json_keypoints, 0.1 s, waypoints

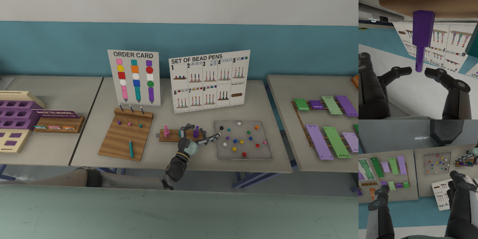R 392 -502 536, 0 0 -100, 0 100 0, 126, tips 0 -75 145, 23 74 147, 0 74 147, -23 74 147. L 481 -75 106, 90 -43 2, 43 90 1, 24, tips 0 22 129, 23 -97 134, 0 -20 131, -23 -99 132. Base. Head 2 59. Camera 121 0 763, 52 2 -85, 4 -100 0
{"right": {"points": [392.3, -502.2, 655.8, 392.1, -574.9, 535.6, 392.2, -428.8, 535.9], "thumb": [0.0, -75.3, 145.1], "index": [23.0, 73.6, 146.7], "middle": [0.0, 73.6, 146.7], "ring": [-23.0, 73.6, 146.7]}, "left": {"points": [372.8, -23.2, 103.8, 490.7, -54.7, 105.9, 471.8, -94.5, 105.6], "thumb": [0.0, 21.7, 128.5], "index": [23.0, -97.5, 133.6], "middle": [0.0, -20.0, 130.5], "ring": [-23.0, -99.5, 131.6]}, "base": [0.0, 0.0, 0.000], "head": [0.035, 1.023]}

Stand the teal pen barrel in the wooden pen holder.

{"right": {"points": [392.1, -502.5, 655.6, 392.0, -575.4, 535.5, 392.1, -429.3, 535.7]}, "left": {"points": [372.8, -22.9, 113.4, 490.7, -54.6, 115.0, 471.6, -94.5, 114.8], "thumb": [0.0, 22.9, 128.8], "index": [23.0, -102.3, 128.9], "middle": [0.0, -20.2, 130.5], "ring": [-23.0, -102.5, 129.6]}, "base": [0.7, -0.4, -0.001], "head": [0.025, 1.018]}
